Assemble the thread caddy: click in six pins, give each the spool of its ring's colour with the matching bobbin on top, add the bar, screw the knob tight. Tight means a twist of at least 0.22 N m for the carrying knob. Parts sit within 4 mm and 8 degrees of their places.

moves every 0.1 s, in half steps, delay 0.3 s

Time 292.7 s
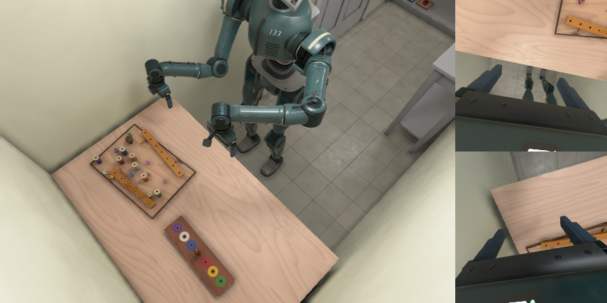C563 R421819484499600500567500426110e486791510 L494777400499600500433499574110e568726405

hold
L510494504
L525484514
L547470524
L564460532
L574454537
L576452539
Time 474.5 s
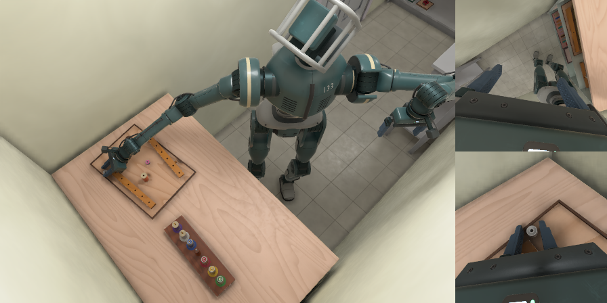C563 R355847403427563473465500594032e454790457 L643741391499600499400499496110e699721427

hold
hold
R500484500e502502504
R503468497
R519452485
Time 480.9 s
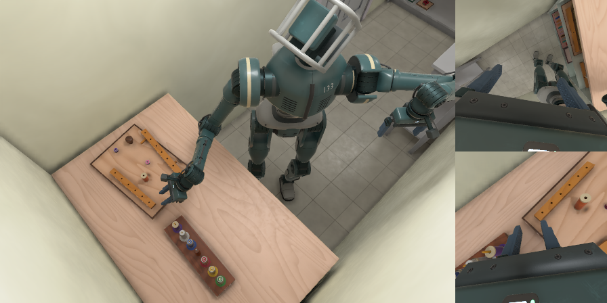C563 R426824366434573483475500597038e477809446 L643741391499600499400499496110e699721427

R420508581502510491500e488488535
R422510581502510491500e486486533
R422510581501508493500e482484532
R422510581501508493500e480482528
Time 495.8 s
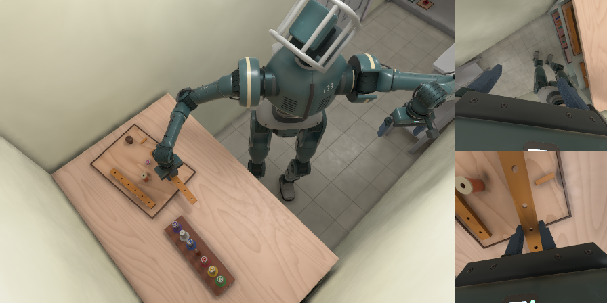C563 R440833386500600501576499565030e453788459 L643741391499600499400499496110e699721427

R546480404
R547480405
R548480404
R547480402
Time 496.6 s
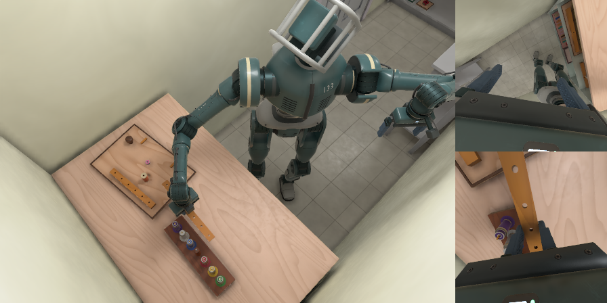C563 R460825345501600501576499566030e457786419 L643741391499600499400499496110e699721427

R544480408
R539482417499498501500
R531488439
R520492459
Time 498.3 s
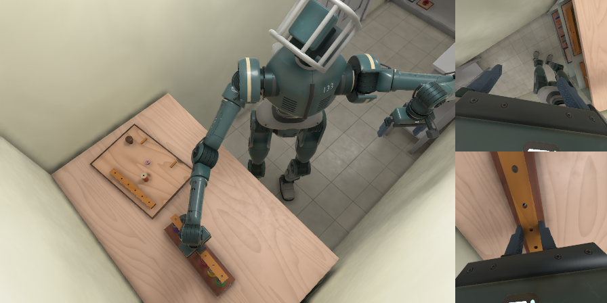C563 R469820311500600500575500566030e478771385 L643741391499600499400499496110e699721427

R500516500
R500516500
R499516501
R500514500
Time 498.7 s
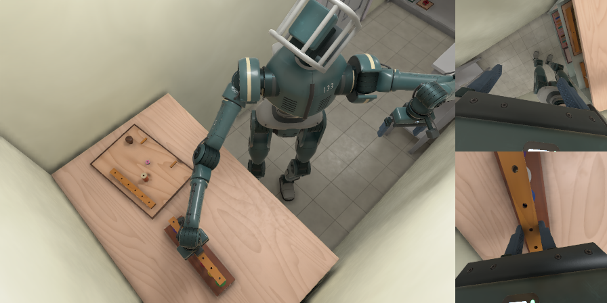C563 R468824310500600500575500566030e479771385 L643741391499600499400499496110e699721427

R500508500
hold
hold
R500500500500500500512
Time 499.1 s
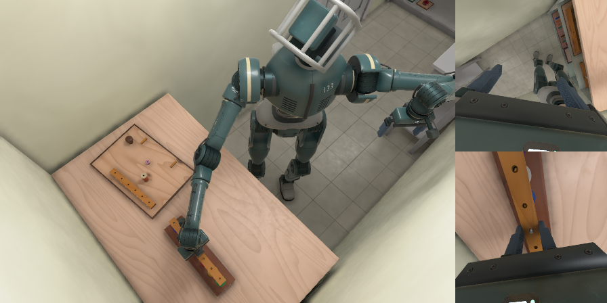C563 R468827310500600500575500566030e480772384 L643741391499600499400499496110e699721427

hold
hold
hold
R499490501
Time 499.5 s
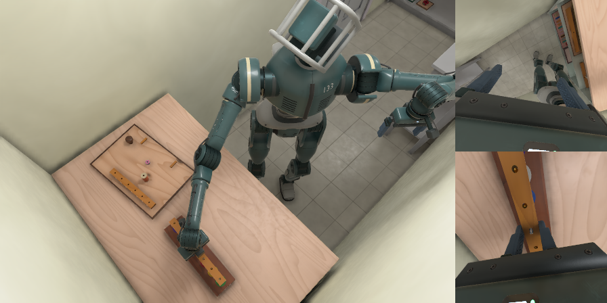C563 R468827310500600500575500566038e480772385 L643741391499600499400499496110e699721427

R499474504
R488464519500502500500
R468466544500506500500
R451480569500510500514
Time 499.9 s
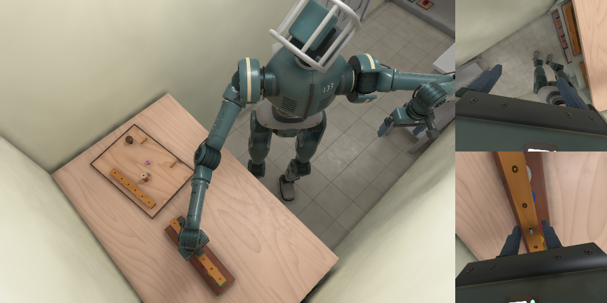C563 R468826310500600500575500566042e479772385 L643741391499600499400499496110e699721427

R441496584501510499500
R437506591501510499500
R437508591500512500500
R437508591500512500500
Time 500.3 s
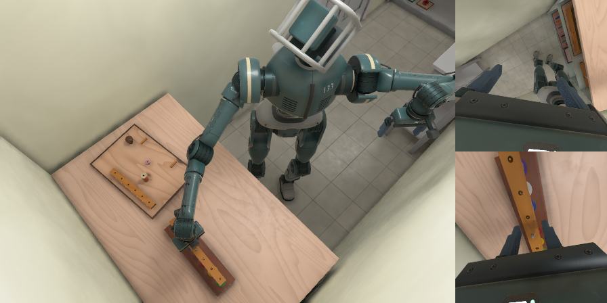C563 R461820321500600500578501563047e467778397 L643741391499600499400499496110e699721427

R436508590501512499500
R434510592501512499500
R437510591500510500500
R437508591500510500500e467492588
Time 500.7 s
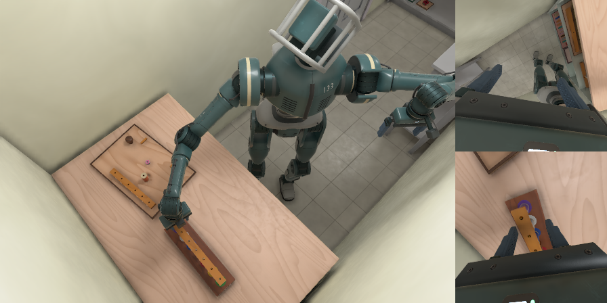C563 R447822340500600500583500556056e455781416 L643741391499600500400499496110e699721427

R437508591500512500500
R438510590503512500500
R437510591503510500500
R436510593500510500500
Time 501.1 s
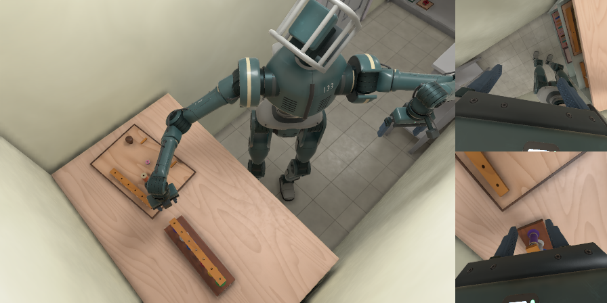C563 R434824360501600499587500549056e447779435 L643741391499600499400499496110e699721427

R436508593500512500500
R437508591501512501500
R436510593503512500500
R436512593503512500500
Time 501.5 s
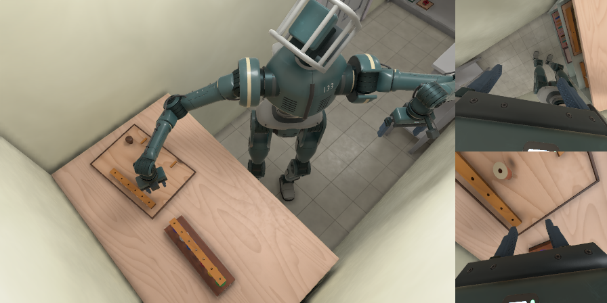C563 R420826379501600499591500541056e446778451 L643741391499600499400499496110e699721427

R437510591501512501500
R437510591501510501500
R437508591500510500500
R437510591500512500500
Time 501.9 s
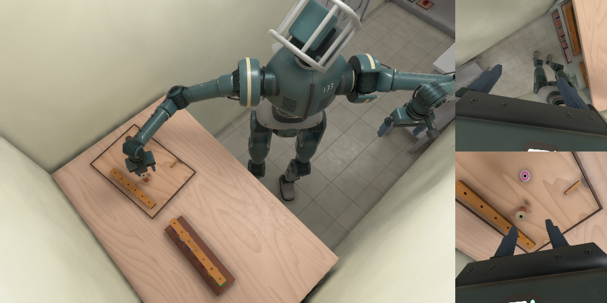C563 R406828399501600500594499533056e448779462 L643741391499600499400499496110e699721427

R437510591501512501500
R440508588501510501500
R444508581501510501500
R453506568501508501500
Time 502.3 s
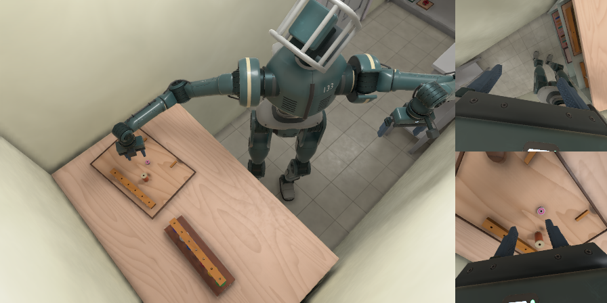C563 R393830418501600499597499525056e449778468 L643741391499600499400499496110e699721427

R466504547501506501500
R480502528501504501500
hold
R499500501
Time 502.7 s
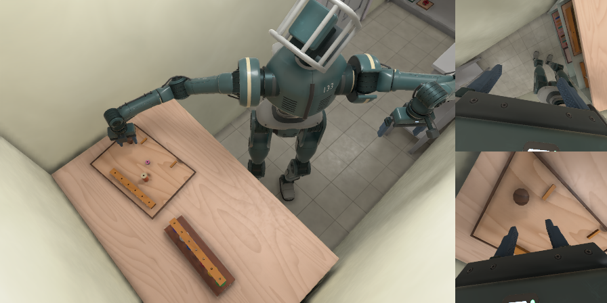C563 R382831435501600500598499519056e448775469 L643741391499600499400499496110e699721427

R500500500500500500500
hold
hold
R499508507
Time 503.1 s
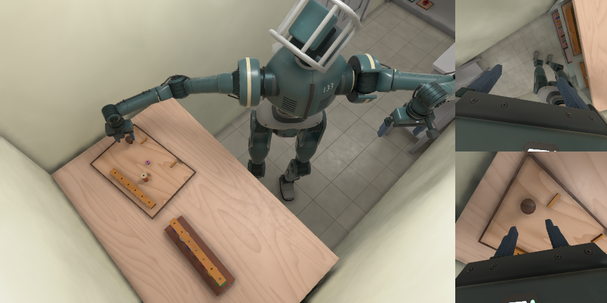C563 R381831437500600500598500518056e448775469 L643741391499600499400499496110e699721427

R497518519
R495532533
R494540537
R496544526
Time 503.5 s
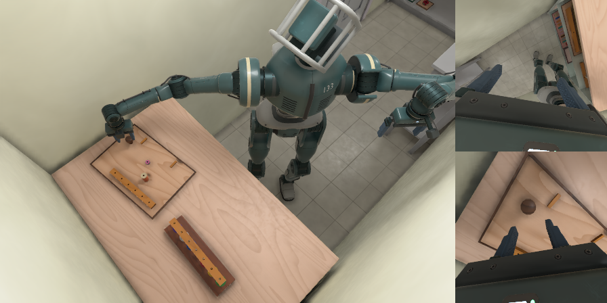C563 R380832438500600500598500518056e448775470 L643741391499600499400499496110e699721427

R496544510500500500494
R499534501
R500520500
R500510500
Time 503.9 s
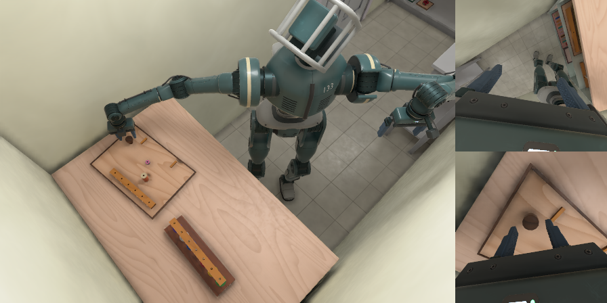C563 R379841444501600500598499518054e449777469 L643741391499600499400499496110e699721427

hold
R500500500
R500498500500500500480
hold
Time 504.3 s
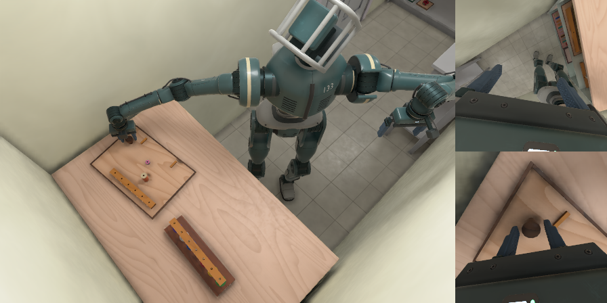C563 R379845444501600500598499518050e449778468 L643741391499600499400499496110e699721427

hold
hold
hold
hold
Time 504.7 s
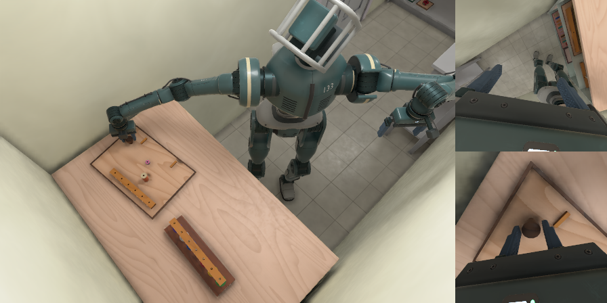C563 R379845444501600500598499518035e449778468 L643741391499600499400499496110e699721427

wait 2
R501484499
R504468493
R518460471
R537460447
R550468426
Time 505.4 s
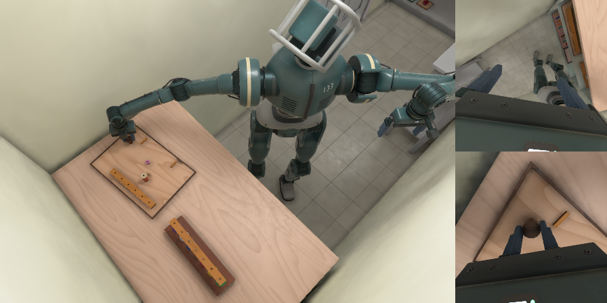C563 R379843444501600500598499518034e449777469 L643741391499600499400499496110e699721427

R556476416
R560482412
R562482410
R560482409
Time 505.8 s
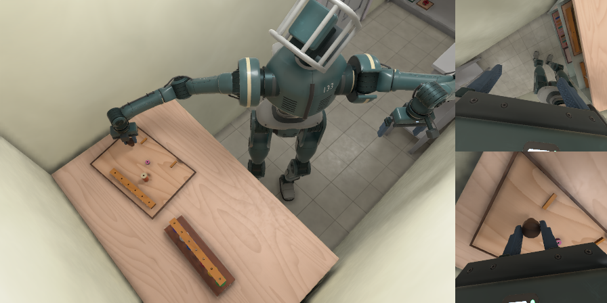C563 R387835432500600501598500518034e451780471 L643741391499600499400499496110e699721427

R559480407
R559480410e491500468
R560480412
R559482410
